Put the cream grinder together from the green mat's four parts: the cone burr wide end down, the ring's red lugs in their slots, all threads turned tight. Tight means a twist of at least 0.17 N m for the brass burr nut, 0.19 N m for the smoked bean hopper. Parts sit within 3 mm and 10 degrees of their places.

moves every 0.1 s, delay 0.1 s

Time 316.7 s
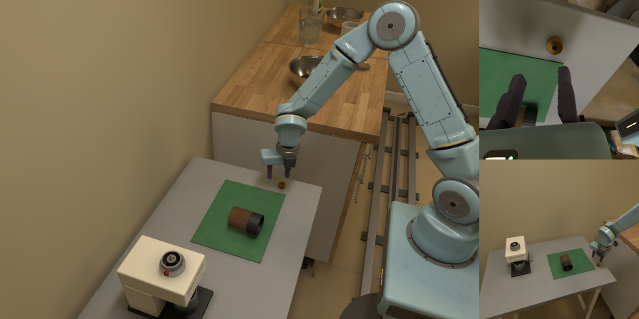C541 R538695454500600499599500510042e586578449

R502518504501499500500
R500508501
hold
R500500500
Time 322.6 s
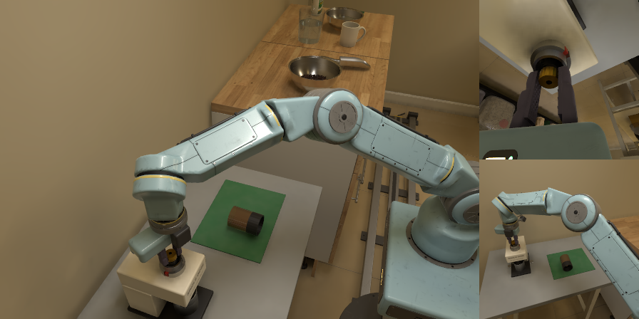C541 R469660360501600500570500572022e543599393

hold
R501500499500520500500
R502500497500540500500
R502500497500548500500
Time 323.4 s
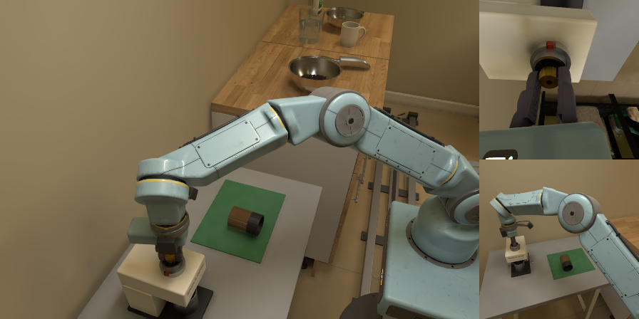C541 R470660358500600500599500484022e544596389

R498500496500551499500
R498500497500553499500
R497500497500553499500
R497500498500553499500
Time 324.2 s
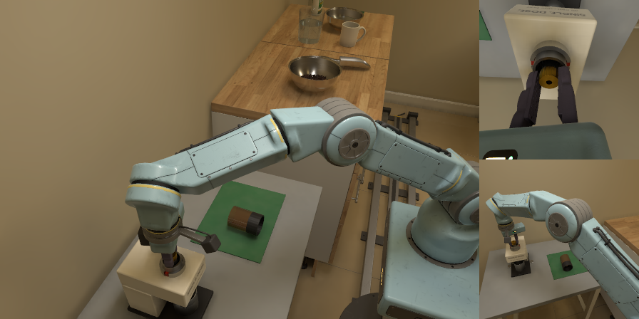C541 R467660355499600500482500402022e545597379

R496500502499556499500
R497501503499556499500
R497501504500555499500
R498501504500556499500
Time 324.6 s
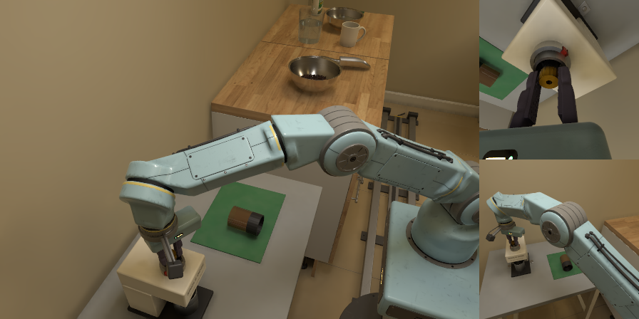C541 R465660357500600501415500448022e544600375

R499500505499555500500
R500501505500554500500
R501501505500553499500
R502501504500553499500
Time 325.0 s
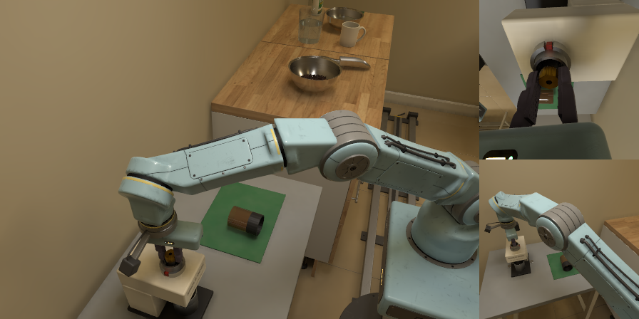C541 R464660359500600500407500537022e545600371

R502501504500552499500
R503501503500552500500
R503501503500553500500
R503501502500540499500
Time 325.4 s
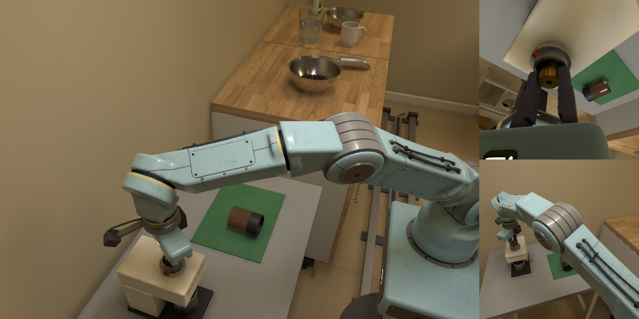C541 R466660361500600500452500588022e546599369

R501501501500518500500
hold
hold
R499501500500499500511
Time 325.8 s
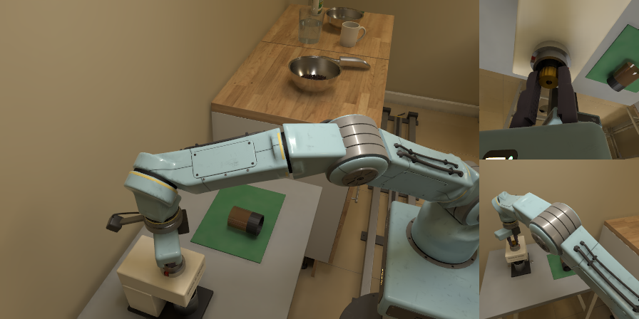C541 R466660361500600500476500597022e547598366

hold
hold
hold
R499499500500495500500
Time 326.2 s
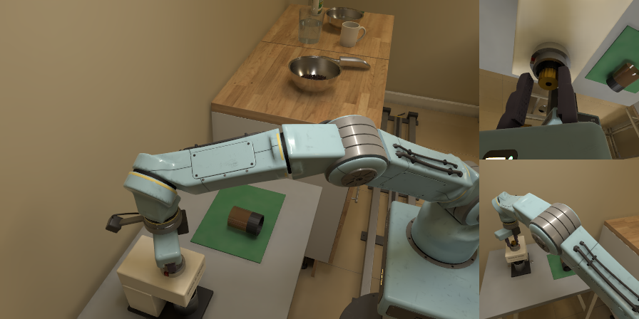C541 R466660361500600500476500597033e547599367

R497498500499476500500
R495497500499457500500
R495497499500448501500
R495499497500447501500
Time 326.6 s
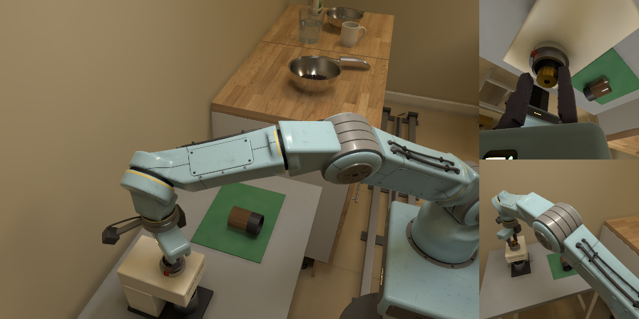C541 R465659361500600500437500577033e546599369

R496500495500448500500
R497501494500448500500
R499500493500447500500
R501499493500447500500
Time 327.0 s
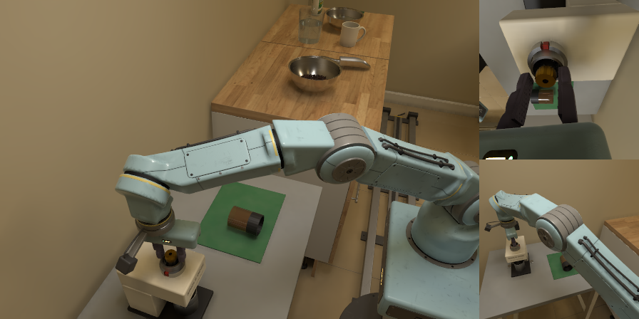C541 R463659358500600500400500499033e543602373

R502500493500447500500
R503500494500446501500
R504500495500445501500
R506500495500444500500
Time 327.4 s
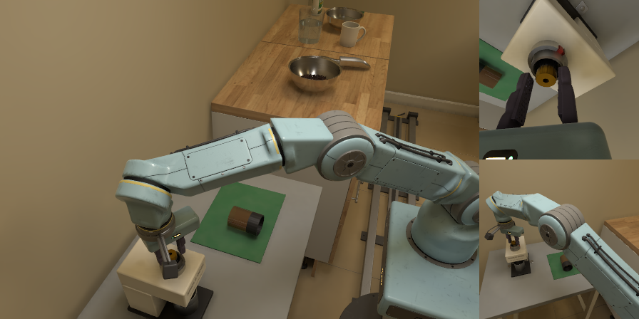C541 R464659356500600500425500434033e543601374

R506500497500445500500
R507500498500445501500e502492512
R507499499500445501500e503491513
R507499501500444500500
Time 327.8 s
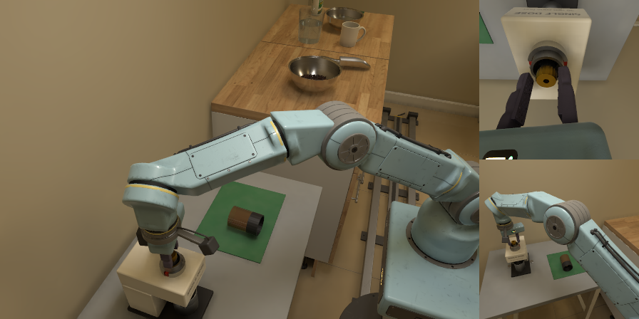C541 R467659354500600500499500400033e544598377

R507500502500445500500
R506501504500446501500
R505500505500447501500
R504500505500447500500
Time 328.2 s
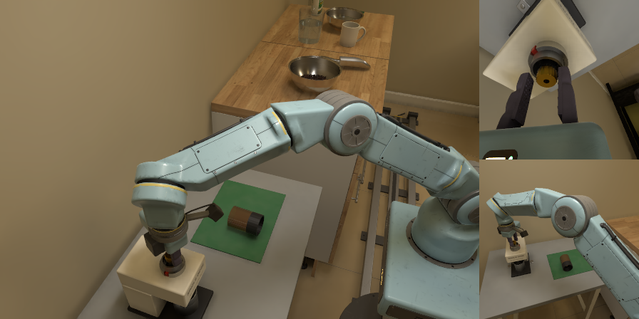C541 R470659356500600500579500439033e546595384

R503500506500447500500
R501500507500448500500
R500500507500449500500
R499501507500450500500
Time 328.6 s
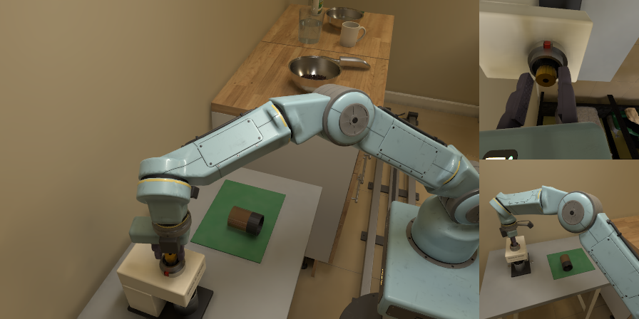C541 R471659358500600500600500504033e545594388

R497501505499451500500
R495502504499452500467e494509511
R496502502500468501500e495508509
R498501501500488501500e498504505
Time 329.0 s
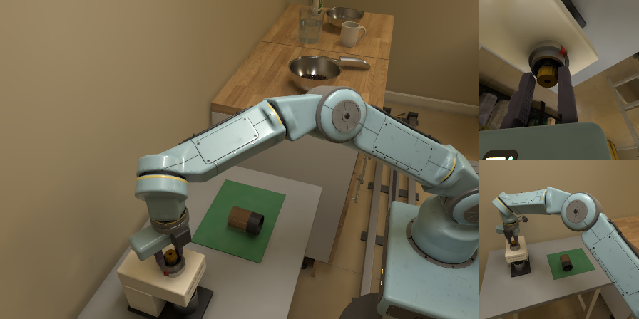C541 R469660360500600500571500570023e543598393

R500499500500498500500
hold
hold
R501499501500502500500
